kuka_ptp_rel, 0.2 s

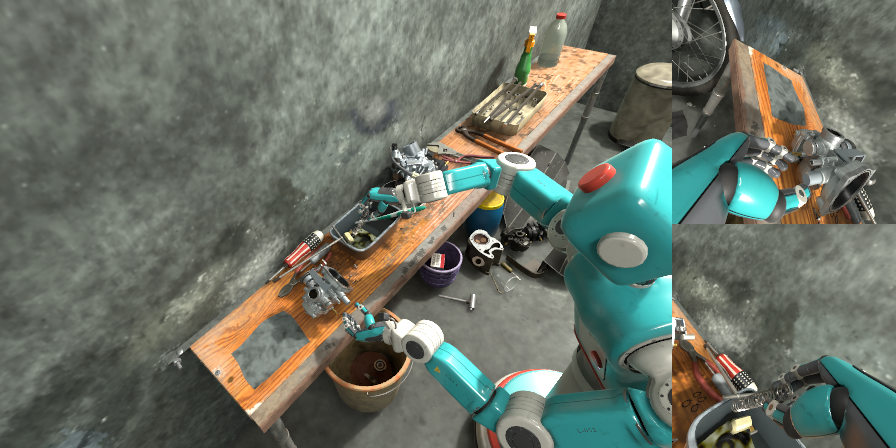R joints 49 81 -24 109 39 -48 69, 471 -333 691, 52 6 -85, 78 -45 45, 6, tips 11 23 82, 14 41 83, 3 37 82, -8 33 80, -18 35 72. L joints 61 -4 -46 74 6 -40 140, 520 -124 619, 42 -91 -2, -74 -35 57, 21, tips 10 -16 82, 14 -47 83, 3 -47 83, -8 -47 80, -18 -49 72. Torso joints 22. Camera 509 319 1314, 4 -71 -70, -100 3 -9

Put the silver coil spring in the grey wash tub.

R: PTP_REL {A1 2.72, A2 -0.26, A3 -1.25, A4 -2.27, A5 0.44, A6 -4.08, A7 -7.87}
R: GRIP(0.0)
L: GRIP(21.5)
